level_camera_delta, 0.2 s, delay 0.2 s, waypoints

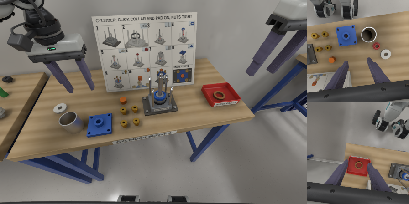R 325 225 313, 0 100 0, -98 0 -18, 62. L -254 304 320, 0 100 0, -98 0 -19, 61. Base. Head 0 50. Camera 424, 0 77 64, 100 0 0

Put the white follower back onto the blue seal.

R500499501501499500500 L410550490500500501500 B500500501 E497499
